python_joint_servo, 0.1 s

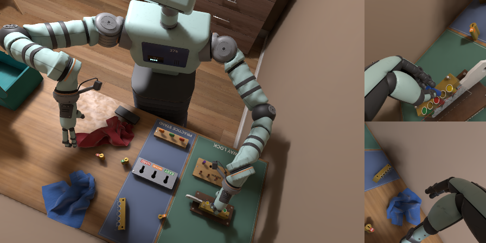R joints 88 79 -49 117 -136 106 -154, 501 -229 301, 0 0 -100, 100 0 0, 81, tips 13 -10 103, 18 89 104, 3 90 105. L joints 62 54 -36 81 82 -79 39, 646 266 116, 0 0 -100, -96 26 0, 3, tips 13 -31 104, 20 -45 105, 5 -49 106. Torso joints 221. Base. Camera 768 46 975, -46 7 -89, -9 99 12
right.servo_j([1.544, 1.371, -0.859, 2.045, -2.372, 1.846, -2.688])
right.gripper.move(0.081)
right.move_thumb(0.013, -0.010, 0.103)
right.move_index(0.018, 0.089, 0.104)
right.move_middle(0.003, 0.090, 0.105)
left.servo_j([1.077, 0.937, -0.633, 1.416, 1.436, -1.382, 0.682])
left.gripper.move(0.003)
left.move_thumb(0.013, -0.031, 0.104)
left.move_index(0.020, -0.045, 0.105)
left.move_middle(0.005, -0.049, 0.106)
torso.move(0.221)
base.move(0.000, 0.000, 0.000)

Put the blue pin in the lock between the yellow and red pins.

left.servo_j([1.067, 0.932, -0.636, 1.419, 1.422, -1.371, 0.683])
left.gripper.move(0.000)
left.move_thumb(0.013, -0.042, 0.100)
left.move_index(0.019, -0.041, 0.103)
left.move_middle(0.005, -0.041, 0.102)
